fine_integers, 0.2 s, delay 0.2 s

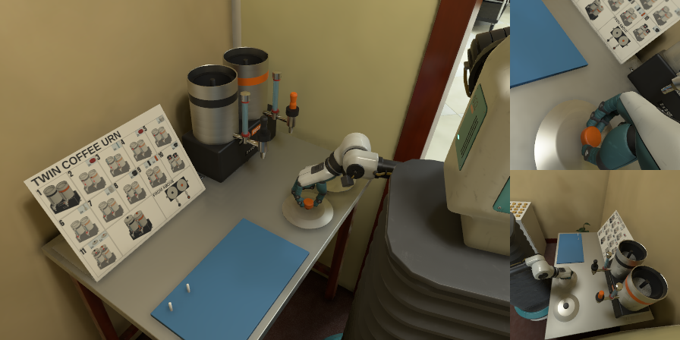R 323 -262 41, 0 0 -100, 99 14 0, 23, tips 15 27 124, 24 65 125, 6 66 125, -10 40 60, -21 39 55. Base. Camera 232 556 833, 23 -73 -64, -95 -30 1
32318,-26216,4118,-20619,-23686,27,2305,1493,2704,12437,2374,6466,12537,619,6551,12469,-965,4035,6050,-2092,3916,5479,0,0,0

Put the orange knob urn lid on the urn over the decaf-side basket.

32607,-26711,8250,-21227,-23132,10,818,1693,4826,11759,2182,5214,12158,592,5521,12089,-965,4135,5750,-2092,4016,5279,-2,6,-5
